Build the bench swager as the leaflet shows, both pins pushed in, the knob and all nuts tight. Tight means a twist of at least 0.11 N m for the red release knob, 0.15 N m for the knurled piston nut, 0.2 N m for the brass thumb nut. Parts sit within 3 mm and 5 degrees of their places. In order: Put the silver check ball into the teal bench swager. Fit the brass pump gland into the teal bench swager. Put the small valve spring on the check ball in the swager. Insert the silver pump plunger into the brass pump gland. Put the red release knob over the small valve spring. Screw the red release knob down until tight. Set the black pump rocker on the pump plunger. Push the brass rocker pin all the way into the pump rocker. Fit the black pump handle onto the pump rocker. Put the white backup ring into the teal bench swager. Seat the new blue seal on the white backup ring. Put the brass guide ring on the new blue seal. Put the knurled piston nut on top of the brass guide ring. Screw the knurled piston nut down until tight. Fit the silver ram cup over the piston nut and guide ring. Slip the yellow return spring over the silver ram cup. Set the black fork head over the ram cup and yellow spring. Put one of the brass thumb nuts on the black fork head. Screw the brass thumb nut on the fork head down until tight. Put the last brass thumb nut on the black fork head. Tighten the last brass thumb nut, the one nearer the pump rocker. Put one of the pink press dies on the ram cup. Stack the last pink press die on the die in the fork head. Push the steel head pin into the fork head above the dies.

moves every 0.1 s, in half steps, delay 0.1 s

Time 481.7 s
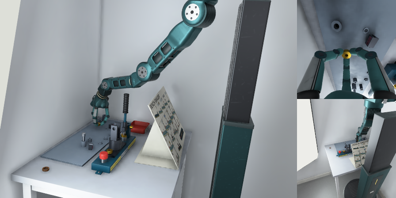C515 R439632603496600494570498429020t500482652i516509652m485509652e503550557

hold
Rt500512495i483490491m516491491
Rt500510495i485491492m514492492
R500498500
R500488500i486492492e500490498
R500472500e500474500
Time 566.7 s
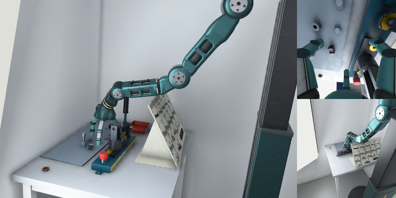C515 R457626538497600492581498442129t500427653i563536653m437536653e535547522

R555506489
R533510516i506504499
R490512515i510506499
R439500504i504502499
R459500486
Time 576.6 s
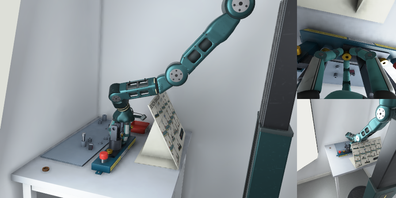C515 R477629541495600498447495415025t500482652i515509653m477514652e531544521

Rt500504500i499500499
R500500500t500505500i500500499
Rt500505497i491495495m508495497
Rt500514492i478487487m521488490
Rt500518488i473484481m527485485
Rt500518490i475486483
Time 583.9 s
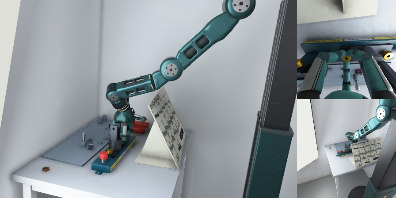C515 R478629540495600498427495432016t500490650i508505651m475514652e525539522

R493498506502468501500t499498500i497502499m508495497
R495500503502460501500t500498501i497501499m507496498
R495500503502460501500i498501499m506496498
R497500503501474502500i498500500m505497499
R498500501501488502500i498500499m504498499
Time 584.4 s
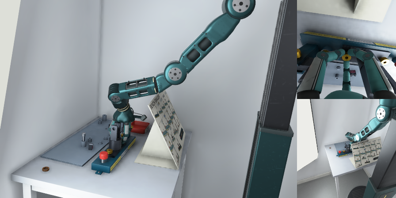C515 R477629541496600498446496416020t500486652i511507652m476514652e530543521

R498500501i497500499m503498499
Rt499500500i497500499
Rt500502499i494498498m506496498
Rt500511495i484492491m517490492
Rt500520488i473485480m528484483
Rt500525484i466482472m535480476
R498500499500504500500i467482473
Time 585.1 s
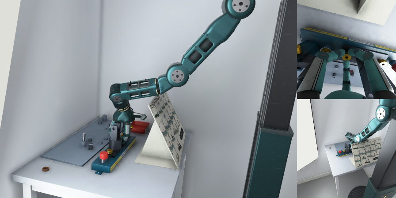C515 R477629541495600498451496413017t500487651i511506652m478513652e532545521

R498498499500518500500i468483474m535480476
R495498497498534501500i469484475
R495498497498544499500i470484475m534480476
R494498500498542499500t500521486i472485476m535479476
R493498504500528500500t499520487i473486478m536479476
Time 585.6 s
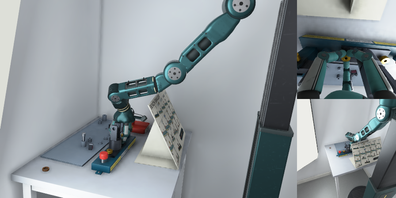C515 R478629540495600497435495424014t500490650i507504650m476514652e528542522

R493498504500514500500i473487478
Rt499519488i473487478
Rt499519488i473488478m537478475
Rt499516490i475490481m535479478
Rt499511494i481494488m528483485
Rt499505498i488499494m520487490
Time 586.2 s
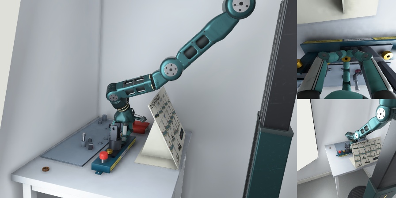C515 R478629540495600497427495432014t500491649i507504650m475515652e525539522

Rt499501500i493502497m516489493
R493498504500500500500t499500501i495503499m513491495
R493498506502484501500t499499500i497502499m510493496
R493500506502468501500t499499500i498502499m508494497
R495500505502460501500t500498500i498501499m507496498
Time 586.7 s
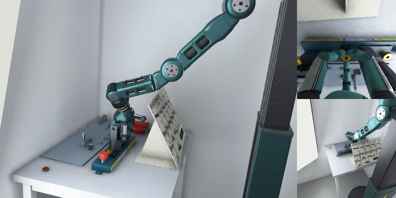C515 R478629540495600498432495427018t500488651i509505652m475514652e526540522

R495500505502460501500i498501500m505496499
R497500505502474501500i498501500m504497499
Ri498500499m503498499
R498500501500498500500i497500499
Rt500500501i497500499m502498499
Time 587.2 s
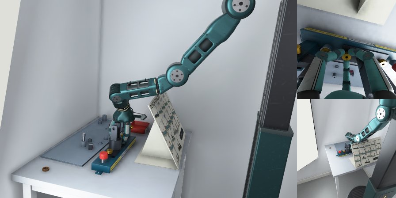C515 R477628541495600498450496413021t500485652i512507653m477514652e532544521

Ri497500499
Rt500503499i494498497m505497498
Rt500511494i484492491m516490493
Rt500521488i473485481m527484484
Rt500526483i466482472m534480476
R498500501500504500500t500525484i467482473
R498500499500518500500i468483473m534480476
R498498499498534501500t500523485i469483474
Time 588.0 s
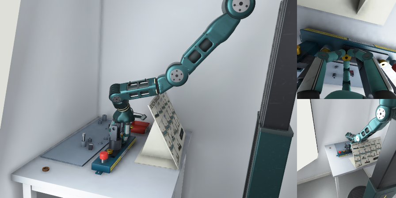C515 R477629541496600498449496414016t500488651i510505652m478513652e531544521

R496498499498544501500i469484475m534480477
R494498500498544501500i471485476
R495498503500530500500t500521487i472486477
R493498506i474487478m536478476
Ri474487479
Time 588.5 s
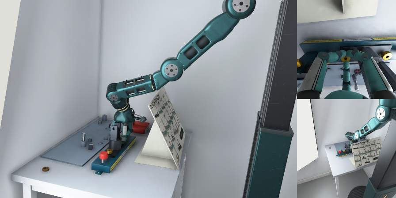C515 R478629540495600498427495432014t500490649i506504650m475514652e526540522

Rt499519488i474488479m537478476
R498502501500500500500t499519488i473488479m537478476
Rt499519488i473488479
Rt499519488i473489479m537478475
Rt499519488i474490480m537477475
